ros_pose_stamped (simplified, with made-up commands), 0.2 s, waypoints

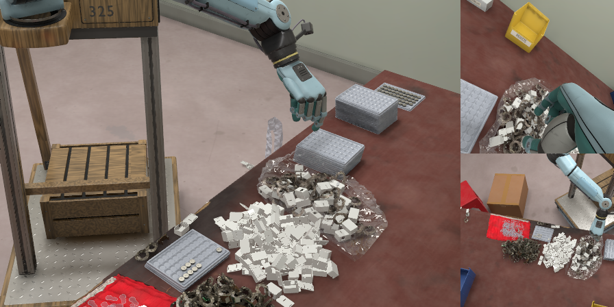R 533 555 167, -1 0 -100, 79 62 0, 22, tips 15 21 124, 15 73 125, 7 43 74, -10 41 66, -22 39 60. Camera 1724 239 901, -82 10 -56, 11 99 1
pose: {position: {x: 0.5330, y: 0.5548, z: 0.1669}, orientation: {x: -0.438, y: -0.899, z: 0.001, w: 0.003}}
gripper: {position: 0.0222}
thumb: {thumb_x: 0.0151, thumb_y: 0.0208, thumb_z: 0.1241}
index: {index_x: 0.0149, index_y: 0.0730, index_z: 0.1254}
middle: {middle_x: 0.0066, middle_y: 0.0430, middle_z: 0.0737}
ring: {ring_x: -0.0097, ring_y: 0.0405, ring_z: 0.0657}
little: {little_x: -0.0216, little_y: 0.0389, little_z: 0.0597}

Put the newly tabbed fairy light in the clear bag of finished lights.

finished: true
